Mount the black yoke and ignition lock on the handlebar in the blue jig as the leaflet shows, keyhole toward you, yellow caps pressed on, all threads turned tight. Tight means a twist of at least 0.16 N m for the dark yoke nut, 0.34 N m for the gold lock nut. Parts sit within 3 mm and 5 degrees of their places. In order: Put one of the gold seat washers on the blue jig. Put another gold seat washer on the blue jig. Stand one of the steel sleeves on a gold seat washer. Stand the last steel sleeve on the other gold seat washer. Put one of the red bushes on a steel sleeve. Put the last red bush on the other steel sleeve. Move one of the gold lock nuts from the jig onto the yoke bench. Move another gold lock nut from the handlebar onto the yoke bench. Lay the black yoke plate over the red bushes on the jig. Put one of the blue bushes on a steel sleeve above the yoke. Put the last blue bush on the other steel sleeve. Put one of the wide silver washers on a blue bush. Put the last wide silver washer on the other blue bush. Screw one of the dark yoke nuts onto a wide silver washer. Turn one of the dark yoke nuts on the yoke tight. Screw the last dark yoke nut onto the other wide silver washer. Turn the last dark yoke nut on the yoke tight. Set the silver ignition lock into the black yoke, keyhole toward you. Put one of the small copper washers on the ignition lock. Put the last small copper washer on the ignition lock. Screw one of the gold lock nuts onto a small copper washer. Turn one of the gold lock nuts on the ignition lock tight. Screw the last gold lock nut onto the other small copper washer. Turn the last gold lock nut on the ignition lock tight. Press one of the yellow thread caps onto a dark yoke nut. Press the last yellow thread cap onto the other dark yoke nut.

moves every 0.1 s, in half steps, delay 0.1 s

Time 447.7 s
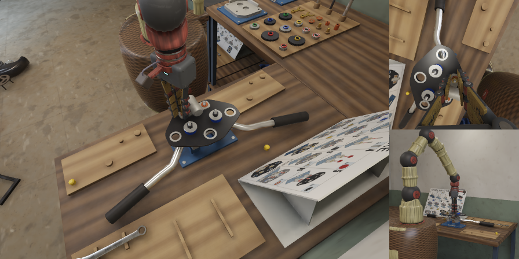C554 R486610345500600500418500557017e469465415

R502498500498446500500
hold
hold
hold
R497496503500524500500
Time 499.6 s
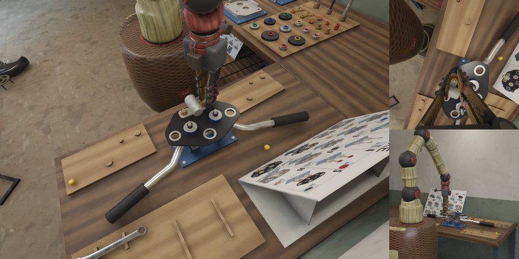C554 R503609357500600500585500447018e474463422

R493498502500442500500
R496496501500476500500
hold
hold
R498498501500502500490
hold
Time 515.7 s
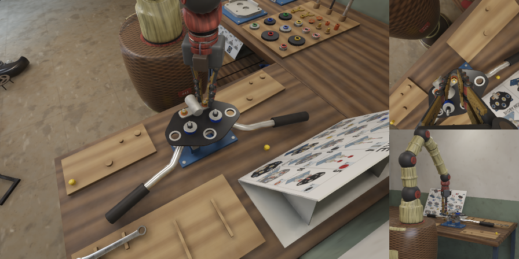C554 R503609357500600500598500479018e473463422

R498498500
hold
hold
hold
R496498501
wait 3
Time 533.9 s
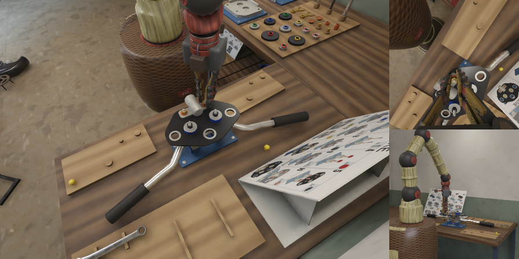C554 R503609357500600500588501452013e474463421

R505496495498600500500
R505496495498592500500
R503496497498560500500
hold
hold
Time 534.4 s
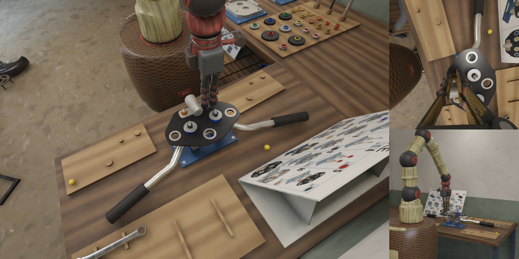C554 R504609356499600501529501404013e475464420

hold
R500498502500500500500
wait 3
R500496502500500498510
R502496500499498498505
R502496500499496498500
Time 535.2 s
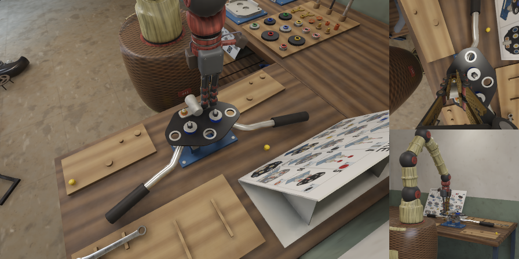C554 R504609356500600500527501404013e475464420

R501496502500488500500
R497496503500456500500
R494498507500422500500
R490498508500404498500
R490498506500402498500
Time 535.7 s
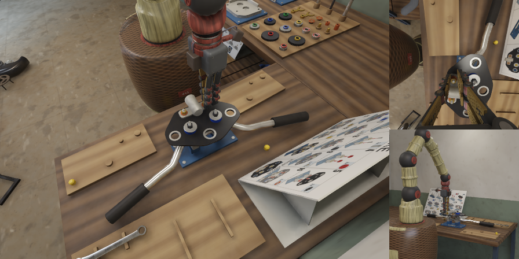C554 R504609356500600500561500421018e474464421

R489496503500402500500
R491496504500408500500
R493498502500440500500
hold
hold
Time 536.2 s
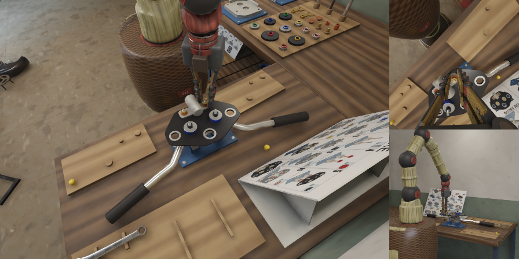C554 R502609357500600500598500479018e473463422

hold
R498496501500500500490
hold
R498496501500502500500
hold
R498498500500504500500
R500498500500512500500
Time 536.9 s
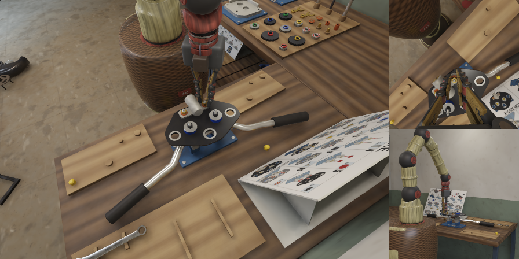C554 R502609357500600500598500478014e474463422

R502498500500542500500
R504498499500574500500
R505498497500594500500
R505498497498600500500
R505498495498600500500
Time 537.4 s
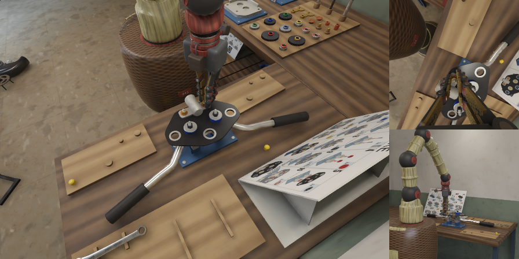C554 R503609357499600500578501438013e474463421

R503498495498592500500
R503498497499560498500
hold
hold
hold
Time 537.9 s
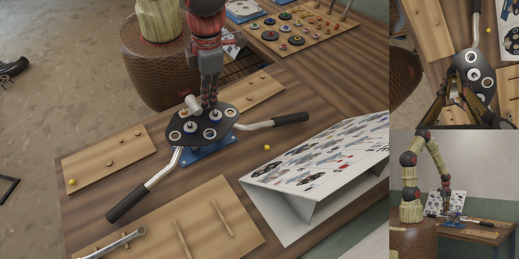C554 R504609356500600500528500404013e475464420

R500498502500500500500
hold
hold
hold
R500498500500500498510
R500498500499500498505
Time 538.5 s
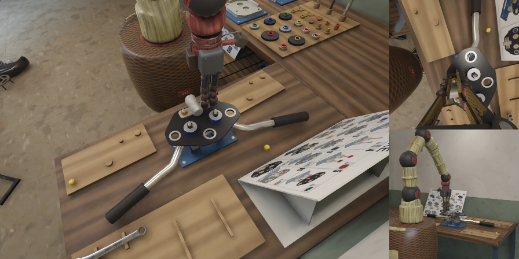C554 R504609356499600500528501404013e475464420

R500498500498496500500
R500496502498488500500
R497496505500458500500
R494496507500424498500
R492498508500404498500
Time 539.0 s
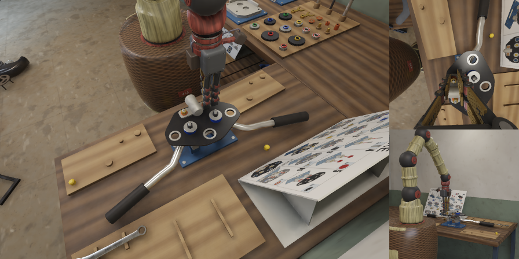C554 R504609356500600500547500411018e474464421

R490498506500402500500
R491498504500402500500
R491498502502408500500
R493498502502440500500
hold
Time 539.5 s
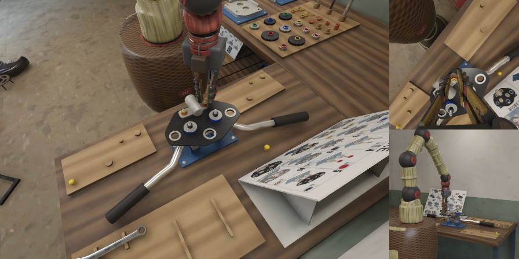C554 R502609357500600500597500475018e474463421

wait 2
R498496501500500500490
hold
R498496501498502500500
hold
R498498501500504500500
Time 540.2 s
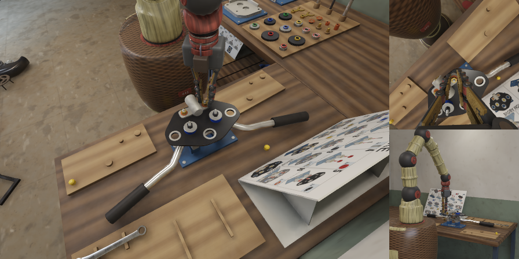C554 R502609357500600500598500479014e474463422

R500498500500512500500
R502498500500542500500
R504498499500576498500
R505498497500594498500
R505498497498600500500
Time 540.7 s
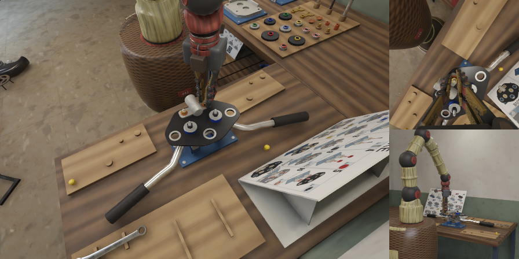C554 R503609357500600500588500452013e474463421

R505498495498600500500
R503498495498592500500
R503496497498558500500
R502496499498524500500
hold
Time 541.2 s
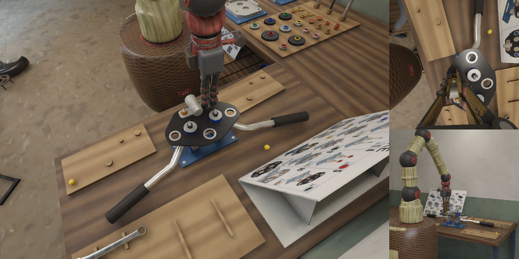C554 R504609356500600500530500404013e475464420

hold
R500498502500500500500
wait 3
R500496502500498498510
R500496500499498498505
R500496500499496498500
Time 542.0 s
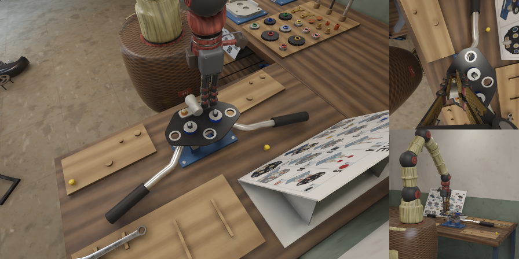C554 R504609356499600500527501404013e475464420

R500496502500486498500
R497498503500456500500
R494498507500424500500
R492498508500406500500
R490496508500400498500
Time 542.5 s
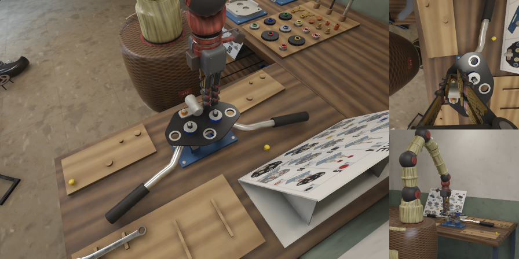C554 R504609356500600500554500416018e474464421

R491498504500400498500
R491498502500408500500
R494498501500442500500
R496496501500476500500
R498496501
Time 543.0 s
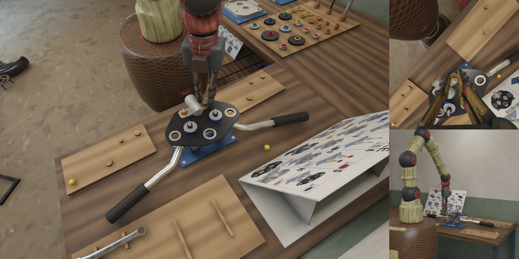C554 R502609357500600500597500478018e474463421

hold
R498498501500502500490
hold
R497498503
hold
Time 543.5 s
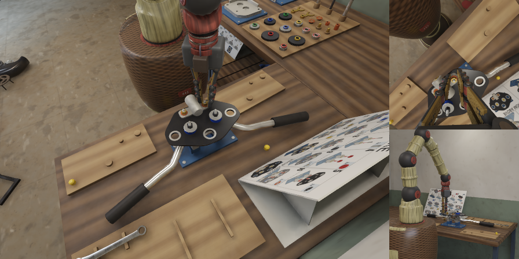C554 R503609357500600500598500479018e474463421

R500496502500502500500
R500496502500504500500
R500496500500512500500
R502496500500542500500
R504496499500576500500
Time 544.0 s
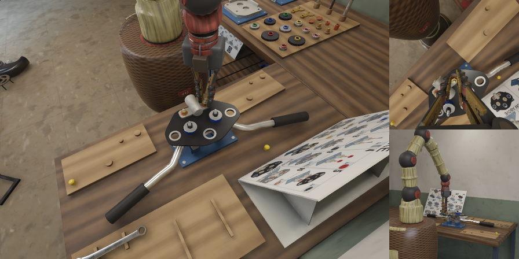C554 R503609357500600500597500475013e474463422

R505496497500594500500
R505496497498600500500
R503496497498600500500
R503496497498592500500
R500496498500560500500
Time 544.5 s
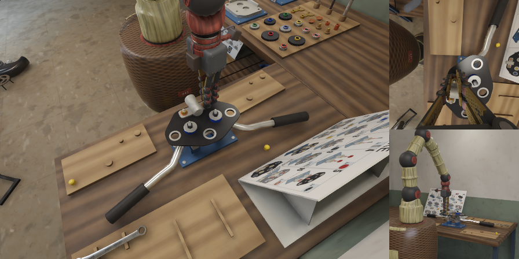C554 R504609356500600500552500414013e474464421

R500496500
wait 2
R500496502500500500510
R500496502500500500505
R500496502500496500500
R499496504500488500500
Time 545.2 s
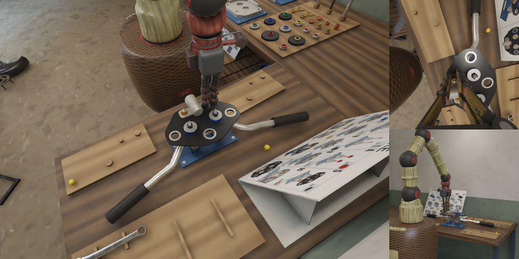C554 R504609356500600500528500404013e475464420

R497496505500456498500
R494498507500424498500
R490498506500406500500
R490498506500400500500
R491496504500400500500
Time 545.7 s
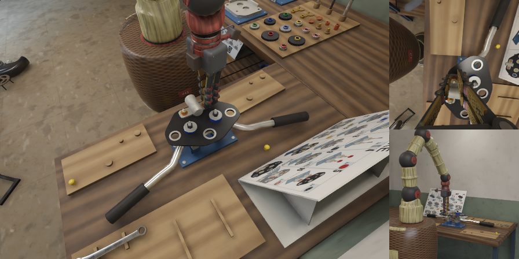C554 R504609357500600500568500426018e474463421

R491498502500408500500
R494498501500442500500
hold
R498496501500496500500
hold
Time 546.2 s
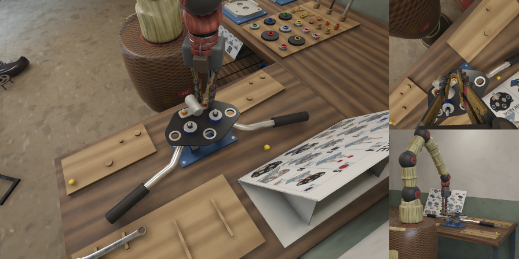C554 R503610357500600500598500479018e474463421

hold
R498498501500500500482
hold
hold
hold
hold
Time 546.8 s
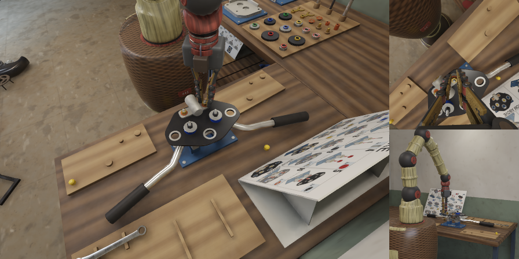C554 R502609357500600500598500480014e474463421

hold
hold
hold
R498496501500502498500
R500496500500512498500
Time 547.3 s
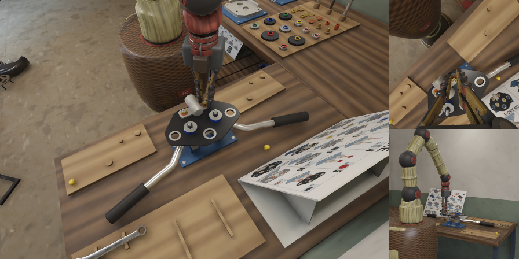C554 R502610357500600500598500480013e474463421

R500496500500522500500
R500496500500528500500
R500496500500528500500
R500496500498528500500
R500496500498528500500
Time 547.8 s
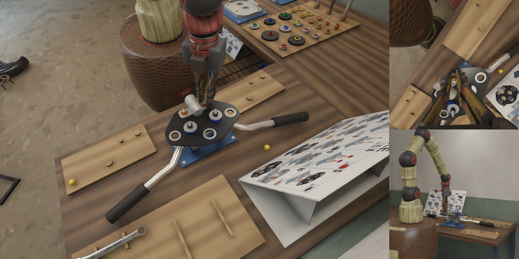C554 R503609357500600501592500461013e474463421

R500496500500522500500
R500496500500516500500
R500496500500512500500
R500496500500512500500
R500496500498512500500
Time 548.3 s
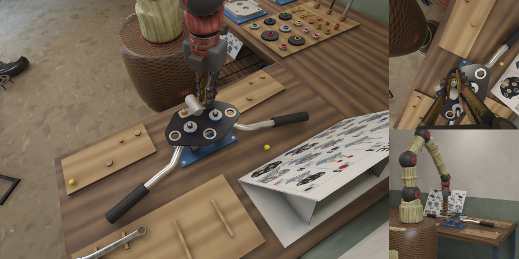C554 R503609357500600500586501448013e474463421

R500496502498512500500
R500496500500512500500
R500496500500512498500
R500496500500512498500
R500496500500512500500
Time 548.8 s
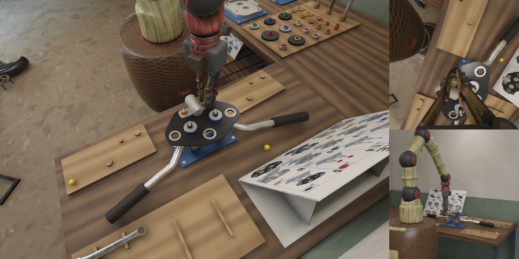C554 R503609357500600500581500441013e474463421

R500496502498512500500
R500496502498510500500
R500496500500512500500
R498496501500498500500
hold
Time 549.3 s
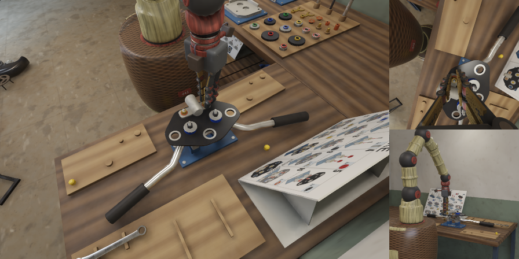C554 R503610357500600500576501435013e474464421

hold
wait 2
R500496502500510500500
R500496502500520498500
R501496502500526498500
R501496502500526500500
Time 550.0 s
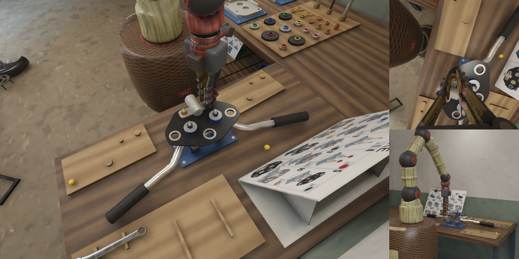C554 R503610357500600500575500434013e474463421

R500496502500522500500
R500496502498516500500
R500496502498512500500
R500496502500512500500
R500496502500512500500
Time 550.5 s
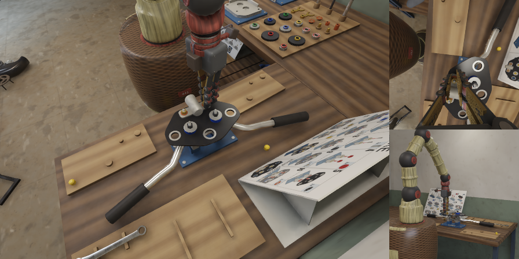C554 R504610357500600500565500424014e474463421

R498496501500510500500
hold
hold
R498496501500504500500
hold
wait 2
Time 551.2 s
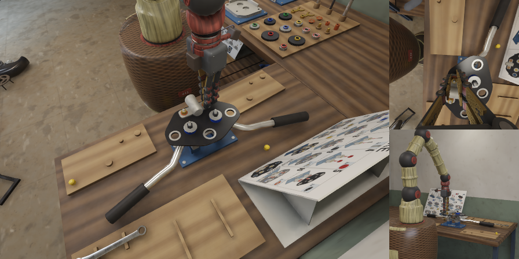C554 R504610356500600500561500420014e474463421

hold
R497496503
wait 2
R497496503500490498500
R497496505500478498500
R495496505500470500500
R495496505501472502500
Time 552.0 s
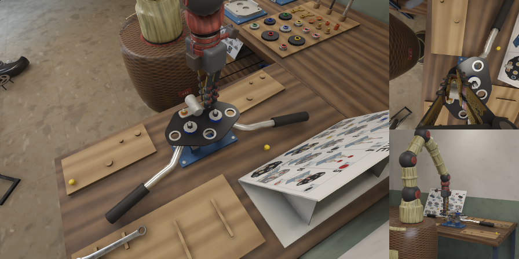C554 R504609357501600500566499425014e474463421

R493496502502482500500
R490496500
R488496499
R486496497
R486496497500502502500
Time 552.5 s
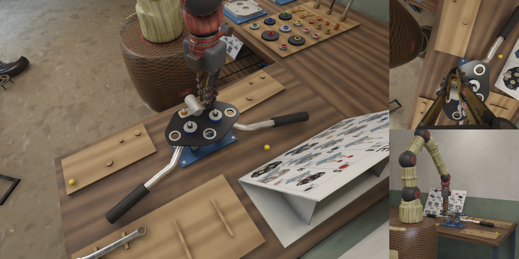C554 R503609357501600500576499435013e474463421

hold
hold
R492496498
R496496499
R498496501
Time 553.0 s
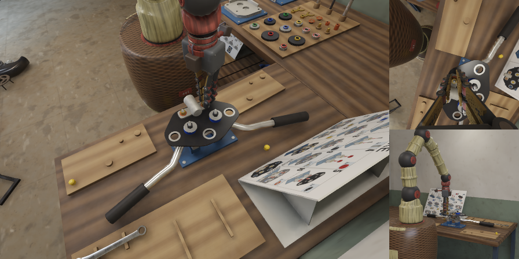C554 R503609357501600500577499436013e473463421

hold
hold
hold
R497496503
R495496505
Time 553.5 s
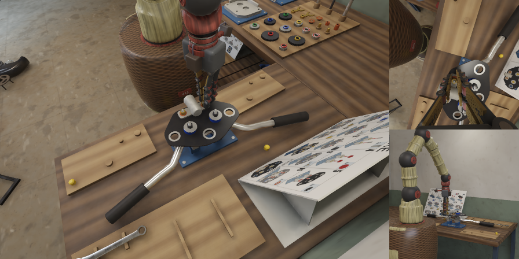C554 R503609357501600500576500435013e474463421

R494496507
R494496509
hold
hold
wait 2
R495494505
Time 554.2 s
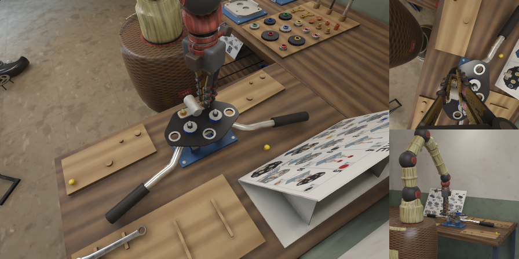C554 R503610357501600500576499435013e473463422

R497494503
R498496501
hold
hold
R495496505
